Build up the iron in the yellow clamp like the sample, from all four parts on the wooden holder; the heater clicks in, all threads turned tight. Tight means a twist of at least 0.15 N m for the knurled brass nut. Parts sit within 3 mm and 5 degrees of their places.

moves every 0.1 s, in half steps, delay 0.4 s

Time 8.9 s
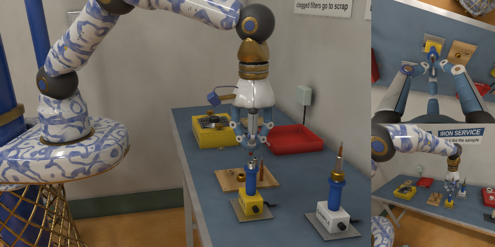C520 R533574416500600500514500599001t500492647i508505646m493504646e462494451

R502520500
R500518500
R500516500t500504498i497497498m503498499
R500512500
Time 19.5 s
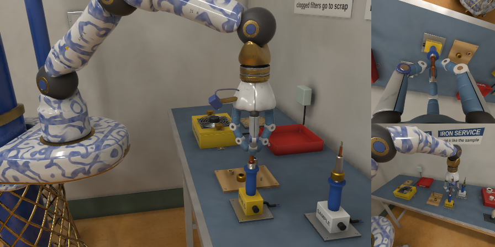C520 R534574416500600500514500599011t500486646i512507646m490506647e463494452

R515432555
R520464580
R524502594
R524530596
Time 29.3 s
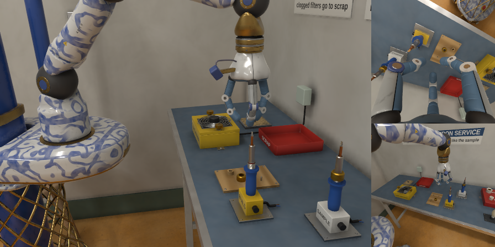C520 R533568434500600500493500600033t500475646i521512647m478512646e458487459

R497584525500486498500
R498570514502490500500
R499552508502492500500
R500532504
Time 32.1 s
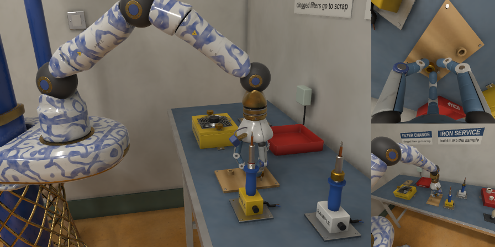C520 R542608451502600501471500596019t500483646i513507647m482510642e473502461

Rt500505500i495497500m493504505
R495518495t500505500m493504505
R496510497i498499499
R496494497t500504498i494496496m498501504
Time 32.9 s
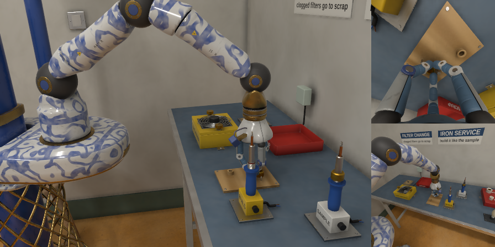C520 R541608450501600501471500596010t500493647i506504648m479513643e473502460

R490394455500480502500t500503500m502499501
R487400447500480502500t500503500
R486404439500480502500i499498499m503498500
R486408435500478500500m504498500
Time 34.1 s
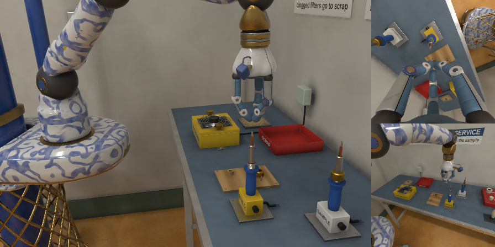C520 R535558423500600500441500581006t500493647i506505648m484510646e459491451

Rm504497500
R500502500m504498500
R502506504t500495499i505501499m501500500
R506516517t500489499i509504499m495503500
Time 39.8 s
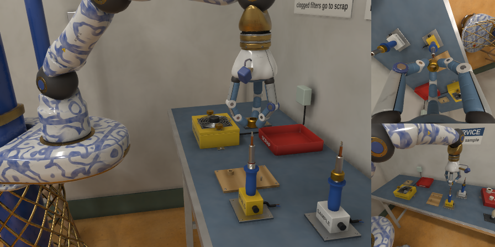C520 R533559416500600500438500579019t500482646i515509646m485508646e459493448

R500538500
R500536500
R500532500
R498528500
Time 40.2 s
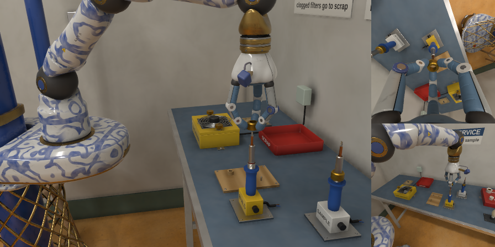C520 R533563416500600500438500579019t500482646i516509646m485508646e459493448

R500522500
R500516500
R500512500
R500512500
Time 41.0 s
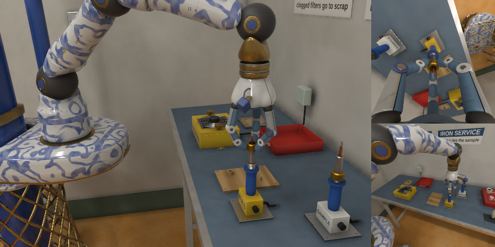C520 R533574416500600500438500579019t500482646i516509646m485508646e460495447

R498522500
R498516500
R500512500
R500510500
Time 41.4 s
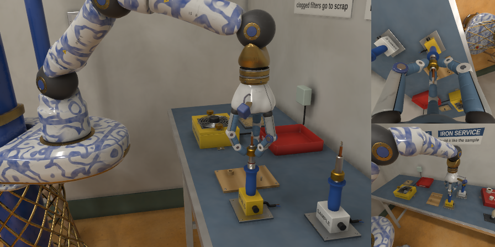C520 R533577416500600500438500579019t500482646i516509646m485508646e461495446

R500508500
R500506500
R500504500
hold
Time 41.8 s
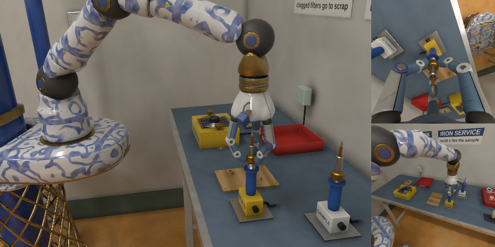C520 R533581416500600500438500579019t500482646i516509646m485508646e461496446

hold
R500502500500550500500
R500502500500600500500e513496525
R500502500498622500500
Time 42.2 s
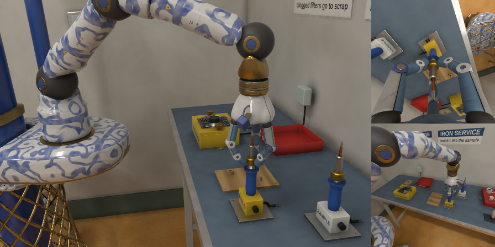C520 R533582416500600500438500579019t500482646i515509646m485508646e461497446

R498502500498624500500
R498502500500626500500i489494495m509494496
R498502500500626500500
R498502500500626500500
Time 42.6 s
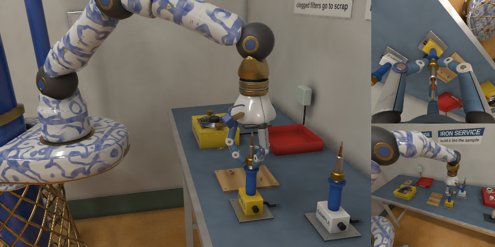C520 R533582416500600500478500598019t500482646i516509646m485508646e462496448

R498502500500624500500
R498502500500624500500
R498502500500624500500
R498502502500624500500i491493495m511494494
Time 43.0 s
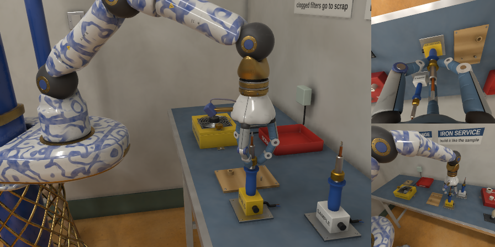C520 R534582416500600500571500571020t500482646i515509646m484508646e466496454

R498502502500624500500
R498502502500624500500
R498500502500626500500
R500500502500626500500e517514526
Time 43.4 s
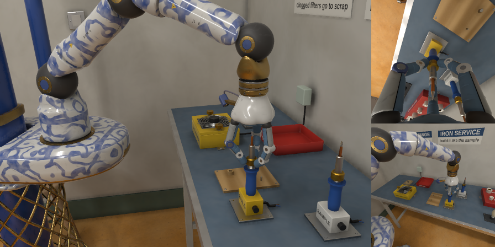C520 R533582416501600500600499500020t500482646i515510646m484508646e467496457

R500500502500624500500
R500500502500622500500
R500500502500624500500
R500500502498624500500
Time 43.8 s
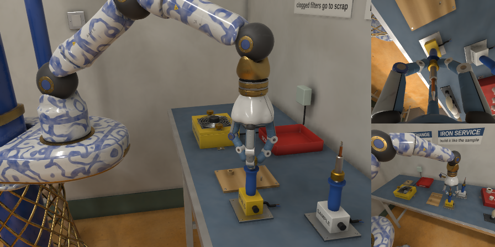C520 R533582416500600500562500422020t500482646i515510646m485509646e470497462

R500500500498624500500
R500500500500622500500
R500500500500622498500
R498500500498622500500
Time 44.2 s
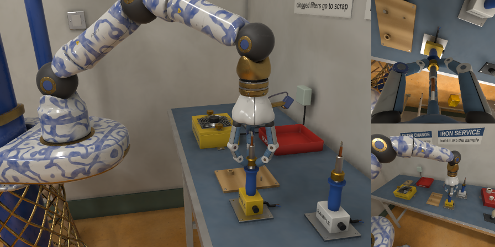C520 R533582416500600500467500406020t500482646i516510646m485509646e474501467

R498500500498616500500e517518524
R500500500500576500500
hold
R500500500500504500500
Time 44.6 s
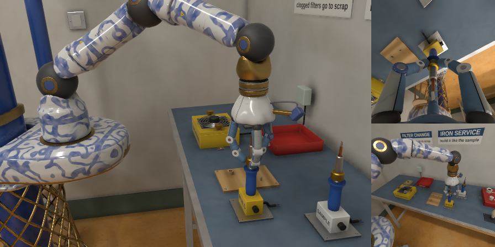C520 R533582416500600500411500455020t500482646i516509646m485509646e476503470

hold
Rt500506498i492495496m507495497
R500500500500498500500t500502499i497498499m502498499
R500500500500488500500t500499500i501500500m499500500
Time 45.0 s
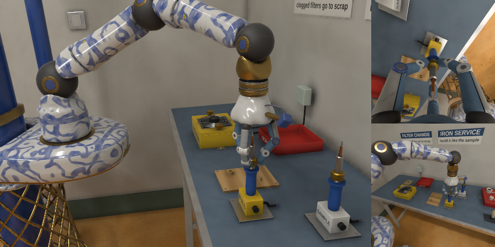C520 R533582416500600500400500498020t500482646i516509646m485508646e478505473

R500500500500450500500t500499500i501501500m499501500
R500500500500408500500t500498500i502501500m499501500
R500500500500384500500t500498500i502501500m498502500
R500500500500378500500t500498500
R500500500502376502500
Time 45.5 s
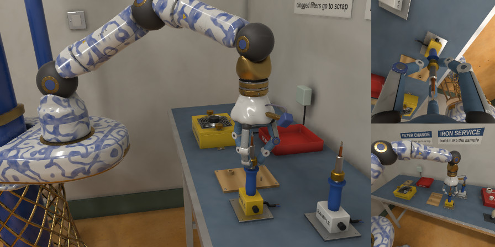C520 R533582416500600500400500491022t500480646i517510647m484509646e478505473

R500500500502378502500t500499500i501500500m498501500
R500500498502376500500t500499500i501501500m498501500
R498500500502378500500
R498500500500378500500t500499500e488490485
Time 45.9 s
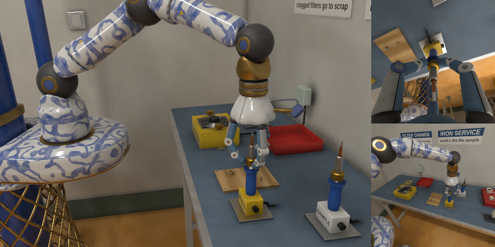C520 R533583416500600500439500421027t500478646i519511647m482510646e475502470

R500500500500376500500
R500500500502378500500
R500500500502376500500
R500500500500376500500
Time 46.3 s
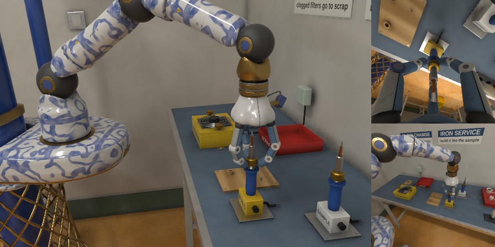C520 R533583416500600500535500406030t500477646i520512647m480511646e472499464

R500500500500378500500
R500500500500376502500
R500500500502378502500
R500500500502378500500
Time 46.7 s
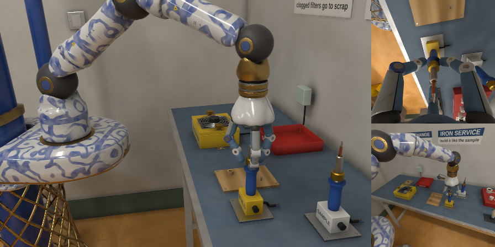C520 R533583416500600500595500468030t500477646i520512647m480511646e469497460

R500500500502376500500
R500500500500376500500e492498485
R500500500500378500500
R500500502500378500500
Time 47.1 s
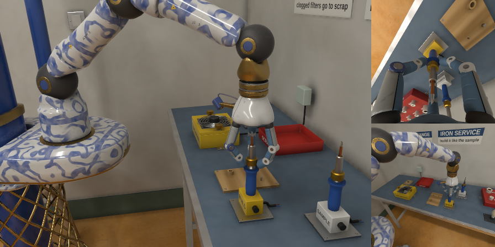C520 R533583416500600500590500544030t500477646i520512647m480511646e467497456

R500500500500378500500t500502500i497498500m502499500
R500500500500376500500t500505500i496497500m504498500
R500500500502386500500i496497500
R500500500502424500500t500505500i495497500m504498500
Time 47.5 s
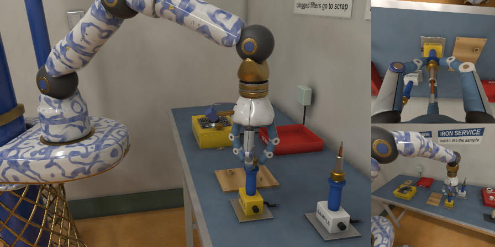C520 R533583416500600500512500599030t500477646i520512647m480511646e464496450

R500500500500472500500t500499500i495497500m504498500
R500500502t500502499i497498498m502499499
Rt500506497i492495495m506496496
R500500500500508500500t500511495i488493492m511494494
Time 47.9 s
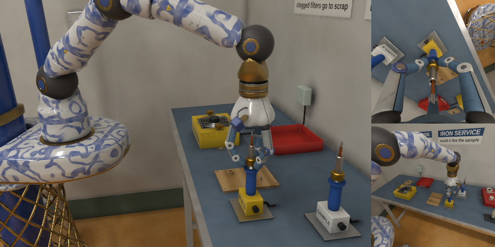C520 R533583416500600500440500580022t500481647i516510647m483510646e462497446

R500500500500550500500t500512495i486492492m512493493
R500500500500596500500
R500498500500618500500t500510496i488493494m510494495
R500498500498622500500i487493493m511494494
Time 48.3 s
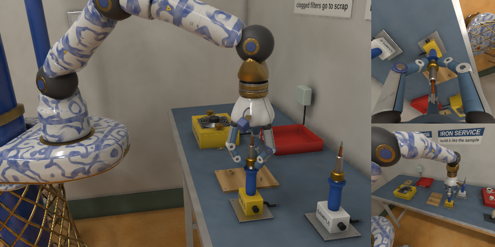C520 R533583416500600500439500579020t500481646i516509647m485508646e462497446

R500500500498624500500
R500500500500622500500m511493494
R498498500500622500500t500510495
R498498500500624500500
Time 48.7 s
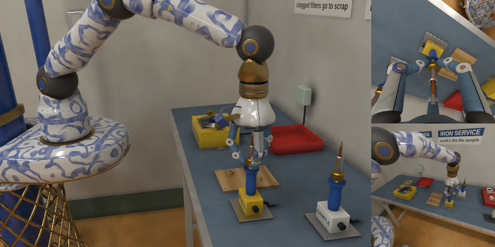C520 R533583416500600500501500600019t500482646i515508646m485509646e463496449

R498500502498626500500e516504530
R498500502498624500500
R498498500500622500500
R498498500500622500500
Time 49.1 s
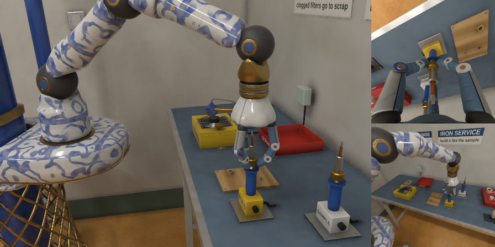C520 R533583416500600500578500562019t500482646i515509646m485509646e466496453

R498498500500622500500
R498498502498624500500
R498498502498622500500
R498500500500624500500
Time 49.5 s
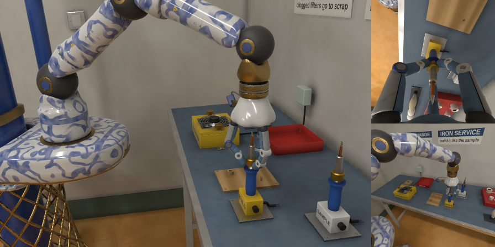C520 R533584416500600500597500478019t500482646i515509646m485509646e469497459

R498500500500622500500
R498498502498624500500
R498498502498622500500e516512528
R498498502500622500500
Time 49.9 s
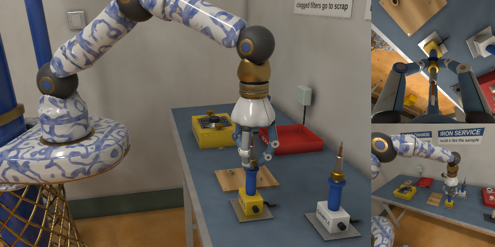C520 R534584416500600500544500410019t500483646i515509646m485509646e471499463

R498498500500624500500
R498500500498622500500
R498498502498624500500
R500498502498616500500
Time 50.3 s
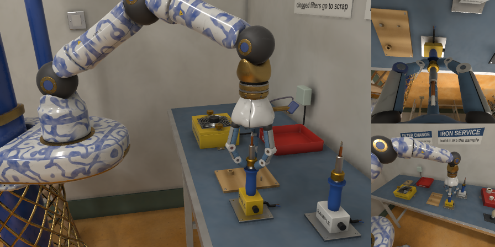C520 R533584416500600500447500415019t500482646i515509646m485509646e475502469

R500498500500574500500
R498498500500528500500
hold
Rt500506498i490494496m507495497
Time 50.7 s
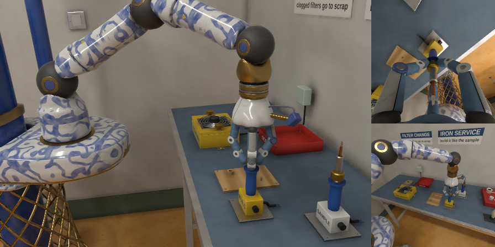C520 R533584416500600500401500486019t500482646i516509646m486509645e478505472

Rt500505499i493496497m505496498
R500498500500498500500t500502499i497499499m502499499
R500500500500488500500t500500499i500501500m500501500
R500500500500450500500t500499499i501501499m499501499
R500500500500408500500t500498499i502501499m499501499
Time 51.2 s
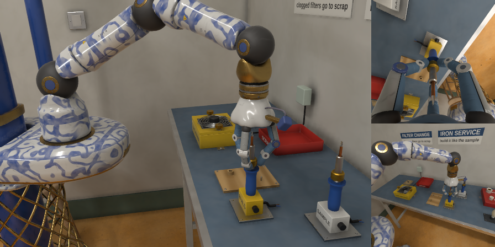C520 R533584416500600500400500498020t500481646i516508647m485509646e478505473

R500498500502386500500t500498500m498501500e490488487
R500498500502378500500i502500500
R500500500500378500500
R500500500500376500500
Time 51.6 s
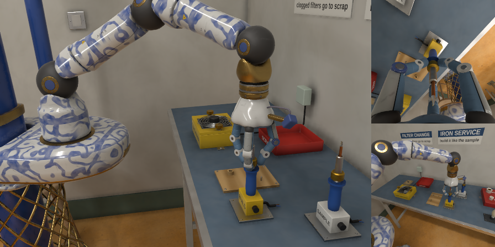C520 R533584416500600500403500474023t500480646i517510646m484510646e477505472

R500498500502378500500i501501500m499501500
R500498500502378500500t500499500i501501500m498501500
R500500500500376500500t500499501
R500500500500376500500t500498501m498501501
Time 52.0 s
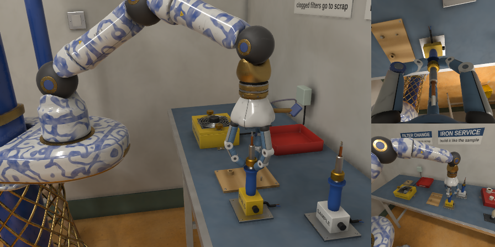C520 R533584416500600499469500405026t500478646i519510646m482510646e474501468

R500498500502378502500i501501501
R500500500502376502500
R500500500500376500500e490496483
R500500500500378500500
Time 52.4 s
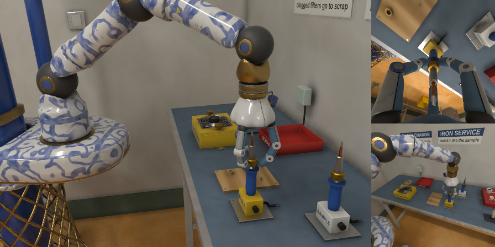C520 R533584416500600500545499411029t500478646i519511646m481511646e472499464

R500498502502378500500
R500498500502376502500
R500500500500378500500
R500500502500378500500
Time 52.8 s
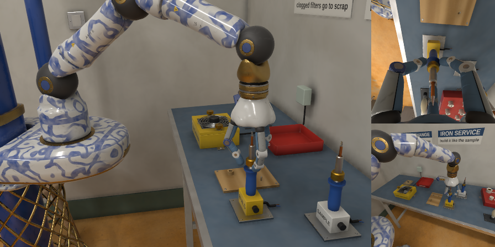C520 R533584416500600500599500490031t500477647i521512647m480512647e469497459

R498500500500378500500
R500498498502378500500
R500500500502376500500
R500500500500376500500t500503500i497498500m503498500
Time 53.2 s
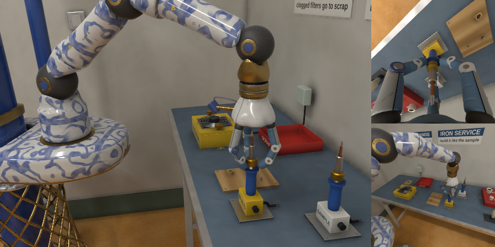C520 R533584416500600500578500563031t500477647i521512647m480512647e466497455

R500500500500376500500t500505500i495497500m505497500
R500498500500386500500t500505500e492500485
R500500500500426500500t500505500i495497500m505497500
R500500502500472500500t500501500i494497500m505497500
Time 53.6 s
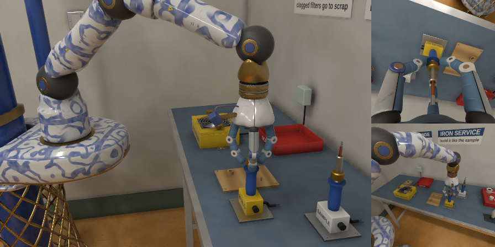C520 R533584416500600500488500599030t500477647i520512647m480512647e463497448

Rt500502499i497498499m502499499
Rt500506497i493495496m507496496
R500500500500508500500t500511495i488492492m512494493
R500500500500550500500t500513494i485491491m514492492
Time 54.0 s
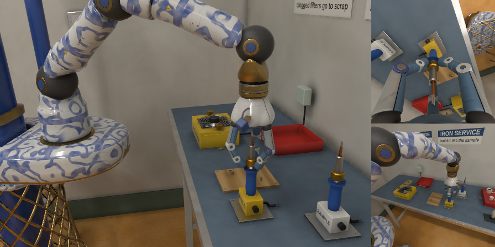C520 R533584416500600500439500579022t500481647i516510648m484509647e462497446

R500500500500596500500i486491492
R500500500500620500500i486492492
R500498500498622500500
R498498500498624500500t500511495
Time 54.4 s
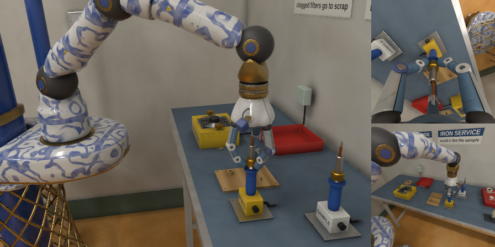C520 R533584416500600500449500586019t500482647i515508647m486509646e462497447

R498500500500624500500
R498500500500624500500
R498498500500622500500
R498498500500624500500
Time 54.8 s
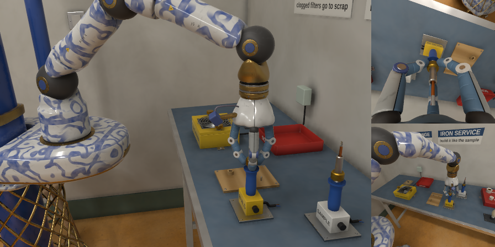C520 R534584416500600500523500597019t500482646i515508647m486508646e464496450

R498500500500624500500
R498500502498624500500
R498498502498622500500
R498498502500622500500e518508528
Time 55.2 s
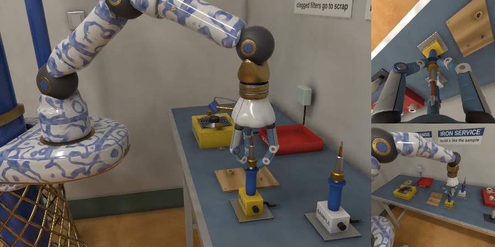C520 R534584416500600500590500543019t500482646i515509647m485508646e466497455

R498500502500624500500
R498500502500622500500
R498498502500624500500
R498498502500622500500
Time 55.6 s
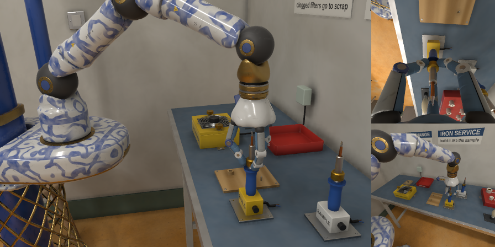C520 R533584416500600500584500446019t500482646i515509647m485509646e470498461

R498500502498622500500
R498500502498622500500
R500498502500624500500
R500498500500626500500m512490492
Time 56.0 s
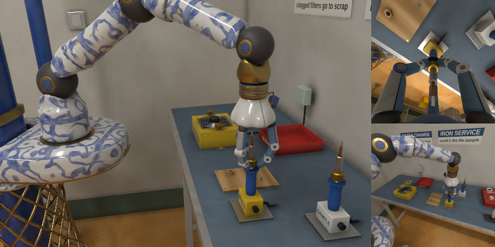C520 R533584416500600500522500403019t500482646i515509647m486509646e472500464

R500500500498622500500
R498498500498622500500
R498498502498616500500e515518522
R500498500500574500500
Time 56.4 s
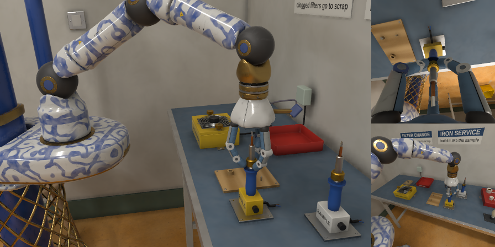C520 R533584416500600500438500422019t500482646i516509647m486509646e475502468

R500498500500528500500
hold
hold
hold
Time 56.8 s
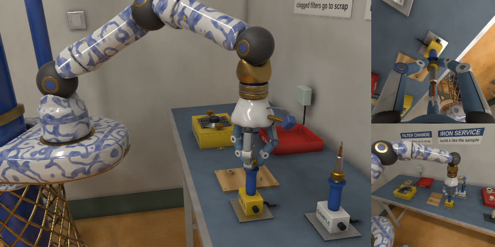C520 R533584416500600500400500496019t500482646i516508647m486508646e478506473

hold
hold
R498496500
hold
Ri485493492m512491493
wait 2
Rt500506498i492496497m506496497
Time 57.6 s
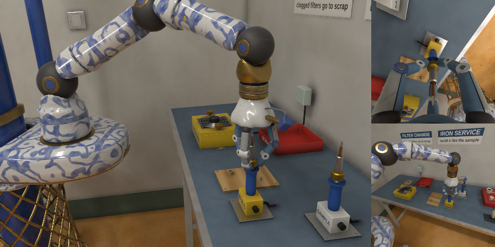C520 R533584416500600500400500498019t500482646i515508647m486508646e478506473

R500496500500490500500t500499500i500499500m501500500
R500496500500450500500i501500500m499501500
R500498500500408500500t500498500i502500500m499501500
R498500500500384500500i502500499m499501499
R500500500502376500500t500498499i502501499m498501499
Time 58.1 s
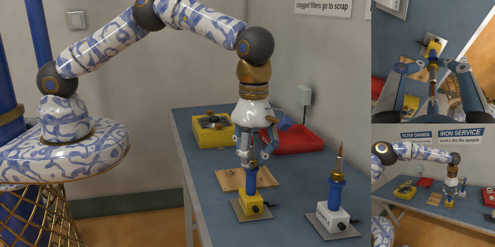C520 R533584416500600500400500497020t500481647i515509647m485508646e478506473

R500500500502378500500t500498500i503501500m498502500
R500498500502376500500t500498500i502501500m498501500
R498498500500376500500i502501500m498501500e490490485
R500498500500376500500i501501500m498501500
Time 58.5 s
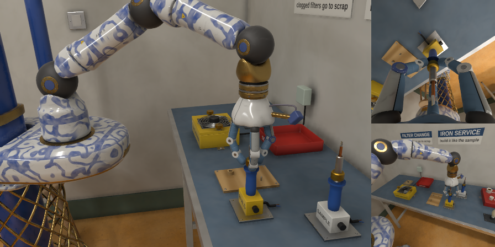C520 R533584416500600500417500445024t500479647i518510647m483509647e476503471

R500500502500376502500
R500500500502376502500
R500500500502376500500
R500500500502378500500
